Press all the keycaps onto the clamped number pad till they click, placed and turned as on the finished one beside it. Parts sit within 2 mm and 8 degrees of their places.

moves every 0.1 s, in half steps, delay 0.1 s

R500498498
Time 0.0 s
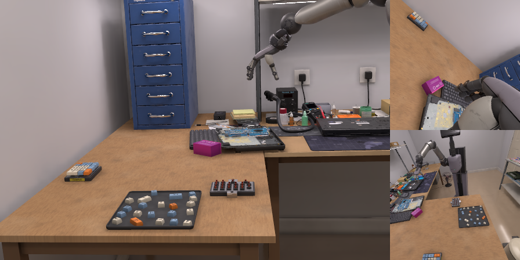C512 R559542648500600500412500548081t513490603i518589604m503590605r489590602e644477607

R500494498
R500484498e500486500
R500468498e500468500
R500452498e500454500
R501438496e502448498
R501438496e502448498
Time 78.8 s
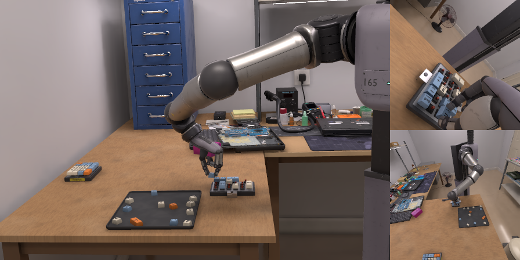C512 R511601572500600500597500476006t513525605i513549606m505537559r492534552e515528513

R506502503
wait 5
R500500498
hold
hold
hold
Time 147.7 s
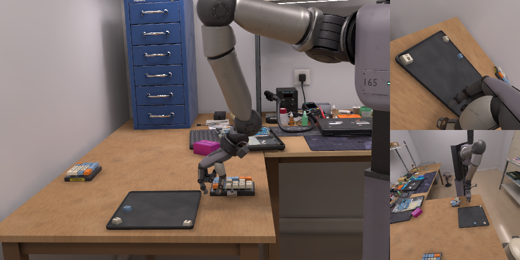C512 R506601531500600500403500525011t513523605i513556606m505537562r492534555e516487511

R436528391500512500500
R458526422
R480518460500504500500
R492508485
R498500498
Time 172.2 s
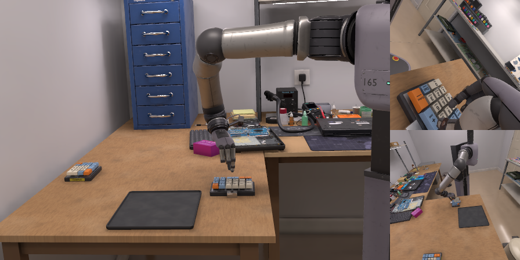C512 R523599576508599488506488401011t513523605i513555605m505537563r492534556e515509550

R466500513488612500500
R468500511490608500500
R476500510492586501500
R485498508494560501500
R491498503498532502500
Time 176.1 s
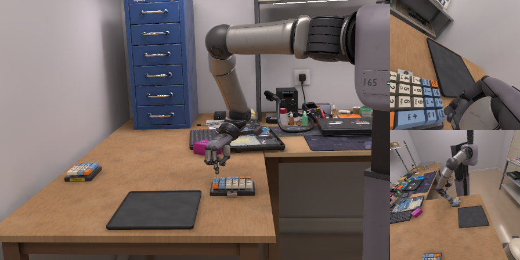C512 R514603580491597478423479439000t518537567i514541604m505537563r491534555e520507563

R500510498
R502510498
R502516500
R504522501i499503501
R504524501
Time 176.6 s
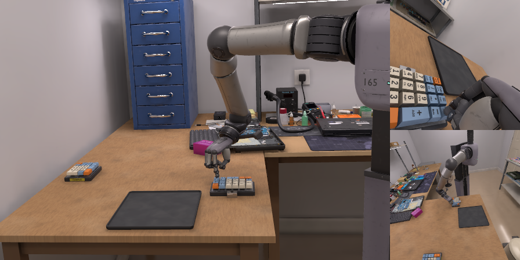C512 R514605580490597478423479439000t518537567i514540604m505537563r491534555e522508565

R502522500
hold
Ri500502501
Ri500501501
R500518498i500499500
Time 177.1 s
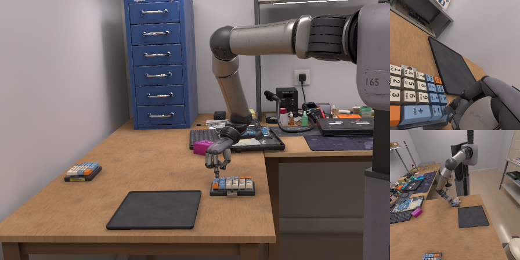C512 R514605580490597478424478439000t518537567i514542605m505537563r491534555e522509566

R500504498i500497499
R503488496
R515482494i501496499
R530482493
R530490493i500501500
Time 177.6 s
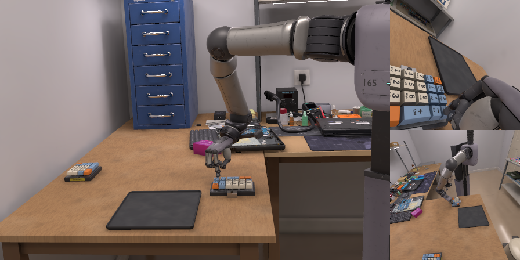C512 R515604580491597478423479439000t518537567i515539604m505537563r491534555e521508564

R519498495
R506504499i500501500
R502508500
R500508498i500501500
R502510498i499503501
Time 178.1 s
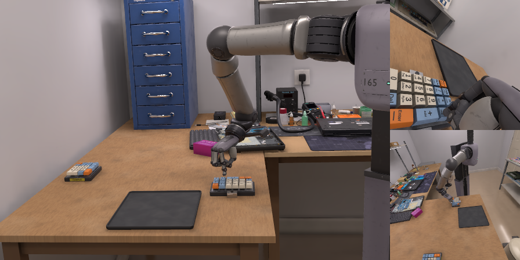C512 R519604579491597479423479439000t518537567i515538604m505537563r491534555e521508565

R502516498
R504520501i500501501
R502520500i500502501
hold
Ri499503501
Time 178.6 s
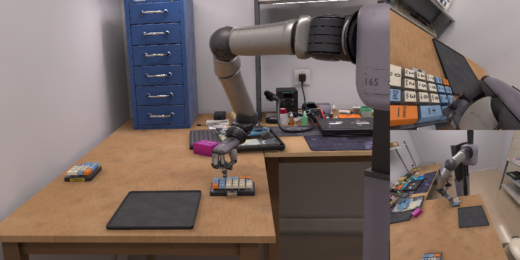C512 R519605579490597478423479439000t518537567i515538604m505537563r491534555e523509566

hold
Ri499504501
R498514500
R498498498
R498482500i499503501
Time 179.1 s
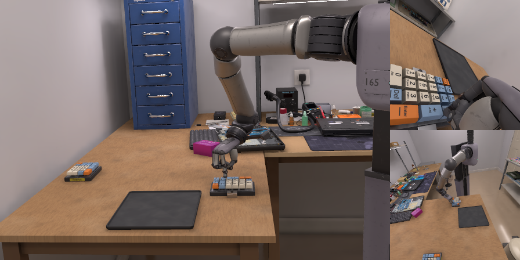C512 R519605579490597478423479439000t518537567i515538604m505537563r491534555e523509566

R498478500
hold
R503490496
hold
Ri500501500
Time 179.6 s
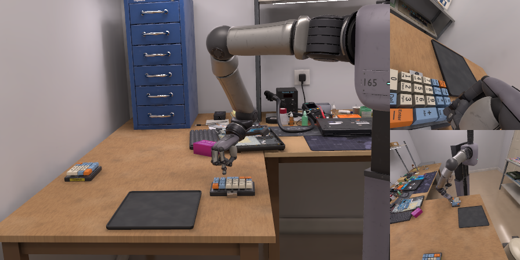C512 R519603579491597479423479439000t518537567i515539604m505537563r491534555e521508564

hold
R499502496
R497504493i500501501
R497504495500502500500i500501500
R498504498i500501500
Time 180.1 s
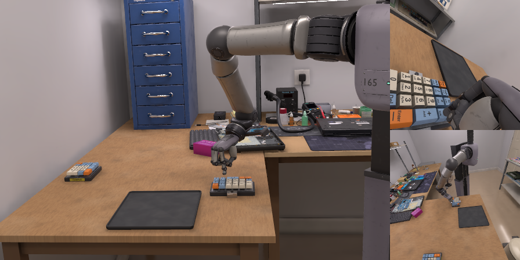C512 R519603579491597479423479439000t518537567i515539604m505537563r491534555e521508564

R500504498i500502501
R500506498
R502506498i499500500
R502510498i500499500
R502516498
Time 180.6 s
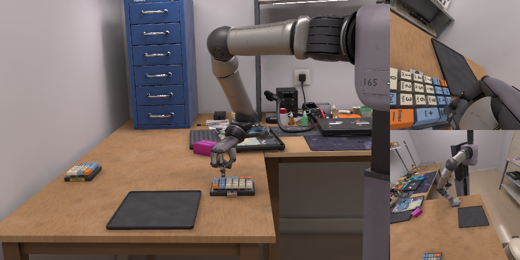C512 R518605579491597478423479440000t518537567i514540605m505537563r491534555e522509565

R502520500
R504520501
Ri499501500
hold
R500520500
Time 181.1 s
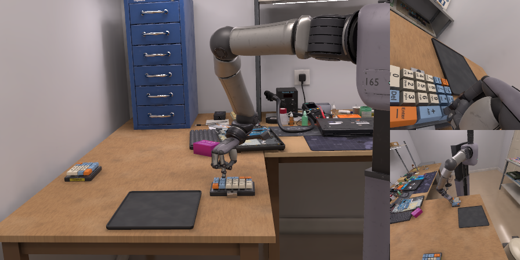C512 R519605579490597478423478440000t518537567i514540604m505537563r491534555e523509566

hold
R502516500
R502502500i500501500
R506486501
R527480498
R546480493i500501500
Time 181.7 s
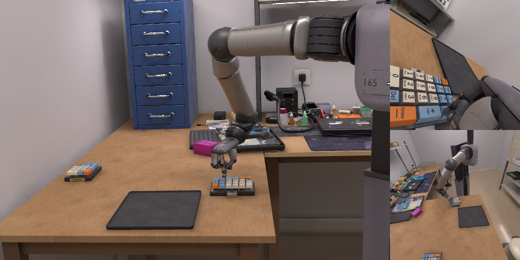C512 R519605579491597478423479440000t518537567i515539604m505537563r491534555e522509565

R546490491i500501500
R527500494i500501500
R511506498i500501500
R502508498i499500500
R502508498i499500500
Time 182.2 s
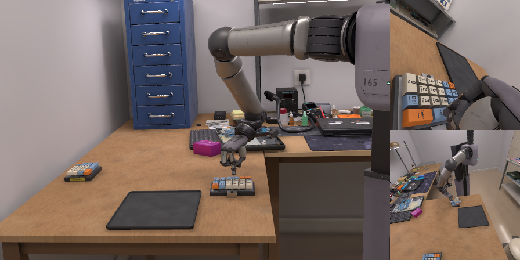C512 R526604578491597478423479440000t518537567i515538604m505537563r491534555e522509565

R502508498i500501501
R502514498i500502501
R502520500
R502520500
Ri499504501
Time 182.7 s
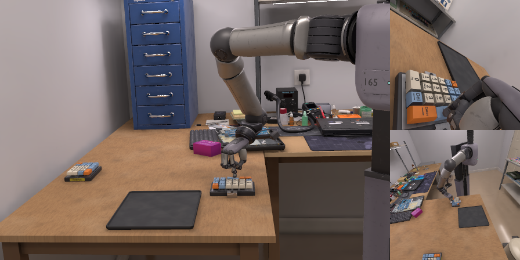C512 R526605578490597478423479440000t518537567i515537604m505537563r491534555e523509567

hold
hold
R498516498i499505502
R498512498
R498498498i499506502
R496482497e491490491
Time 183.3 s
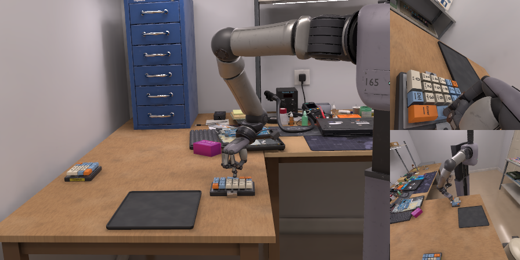C512 R526605579490597478423479440000t518537567i515538604m505537563r491534555e524510568

R496480497
Ri500501500
Ri500498500
hold
hold
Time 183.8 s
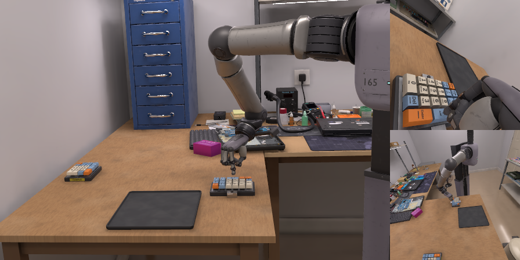C512 R526603578491597479423479440000t518537567i514540605m505537563r491534555e522508566

hold
R500498498
Ri500499500
hold
hold
